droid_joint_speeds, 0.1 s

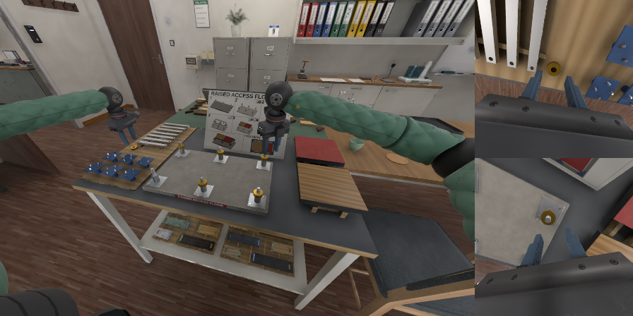R joints 87 29 -78 109 -89 101 -136, 692 4 101, 0 0 -100, 59 -81 0, 42. L joints 113 78 -114 90 95 -88 101, 718 703 44, 0 -1 -100, -100 1 0, 42. Torso joints 520. Base. Camera 147 23 454, 78 17 -60, 21 -98 0

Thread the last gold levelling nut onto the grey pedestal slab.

[-0.03, -0.12, -0.03, -0.16, -0.01, -0.01, -0.75, 0.62, -0.16, -0.01, 0.00, -0.01, -0.03, 0.16, 0.00, 0.61, 0.000, 0.000, 0.000, 0.00]
